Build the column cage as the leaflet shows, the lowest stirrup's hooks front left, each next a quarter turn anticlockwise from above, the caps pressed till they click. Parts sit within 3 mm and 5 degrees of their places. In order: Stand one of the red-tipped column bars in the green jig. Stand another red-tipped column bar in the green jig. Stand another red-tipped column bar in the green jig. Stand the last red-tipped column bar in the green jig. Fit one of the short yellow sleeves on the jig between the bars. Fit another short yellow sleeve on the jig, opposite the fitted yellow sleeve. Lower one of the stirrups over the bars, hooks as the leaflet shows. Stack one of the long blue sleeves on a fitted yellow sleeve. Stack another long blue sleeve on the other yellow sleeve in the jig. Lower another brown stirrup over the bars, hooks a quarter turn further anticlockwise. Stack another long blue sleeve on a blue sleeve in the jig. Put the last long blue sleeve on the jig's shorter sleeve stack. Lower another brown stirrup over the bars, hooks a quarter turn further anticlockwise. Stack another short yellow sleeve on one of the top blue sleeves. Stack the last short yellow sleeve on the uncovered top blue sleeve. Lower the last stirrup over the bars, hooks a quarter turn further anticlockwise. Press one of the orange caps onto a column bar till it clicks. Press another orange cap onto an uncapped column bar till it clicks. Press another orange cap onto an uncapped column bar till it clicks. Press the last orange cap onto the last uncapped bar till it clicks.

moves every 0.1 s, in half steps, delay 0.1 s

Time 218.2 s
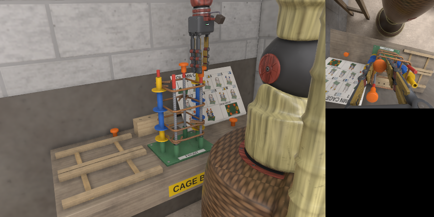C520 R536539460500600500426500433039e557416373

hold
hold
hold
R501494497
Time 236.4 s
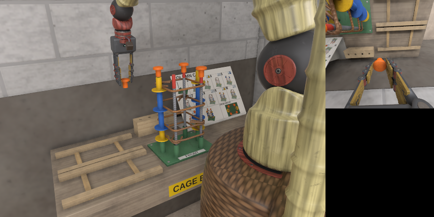C520 R460549484490598519411499454039e523434400

R573388446
R577392440
R582402436
R589414431
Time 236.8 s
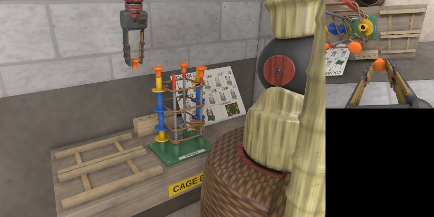C520 R474528474490598519411499454039e537421384

R597432424
R604450419
R607474416
R604496419
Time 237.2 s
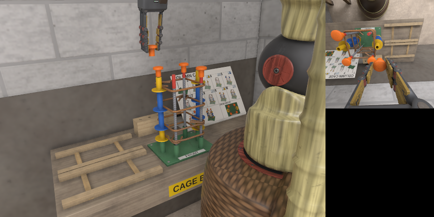C520 R493516458490598519411499454039e553414365

R588526434
R565548451
R535554474
R515544490
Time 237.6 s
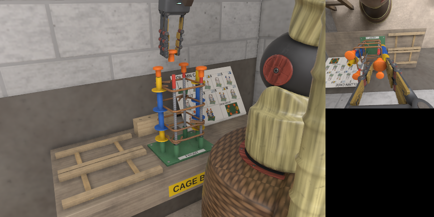C520 R509522446490598518411499454039e563413350

R506524498
hold
hold
hold
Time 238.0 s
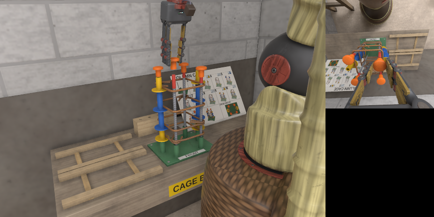C520 R510527446491598518411500454039e562414351

hold
R500510500
R500520500
R502524499502500499500
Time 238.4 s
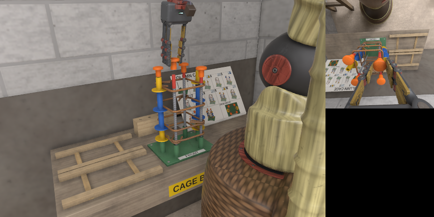C520 R510528446491598518411500455039e562414351

R502518499502500499500
R503514497
R503514497
hold
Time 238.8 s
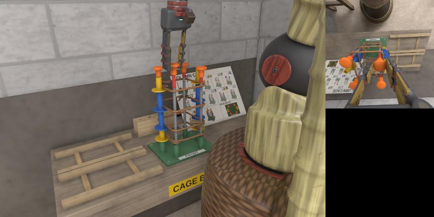C520 R510532446491598518411501454039e561414353

hold
hold
hold
R502510499
R502522499
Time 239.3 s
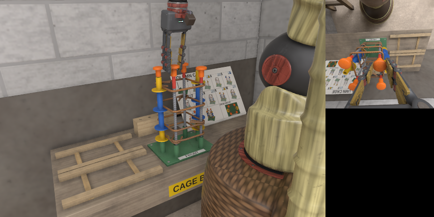C520 R510533446491598518411501455039e561415353

R502528499
R502526499
R504524499
R504520499
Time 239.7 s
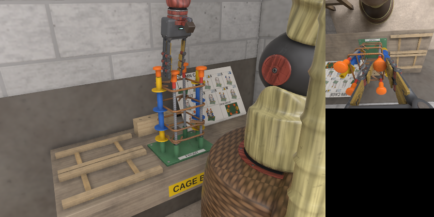C520 R509539446491598519411500455039e560415356

R504522499
R503520497
R503510497
R503500497
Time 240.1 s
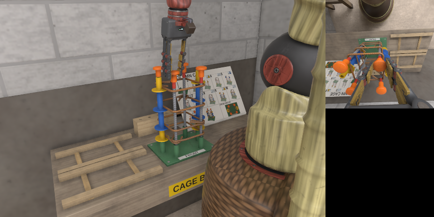C520 R509539446491598519411500455039e559415356

R504494499
R504490499
R504488499
hold
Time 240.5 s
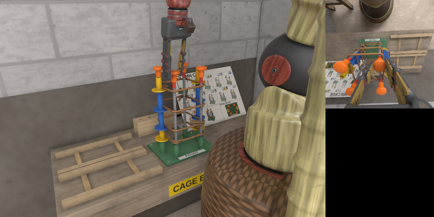C520 R510539446491598518411500454039e560415356

hold
hold
R502496499
R502498499
R502502499
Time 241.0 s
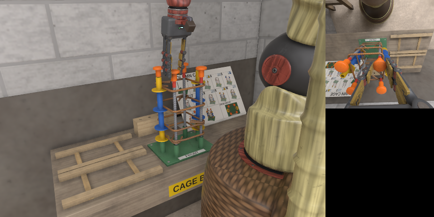C520 R510538446491598518411500455039e560415355

R502502499500500500516
hold
hold
hold
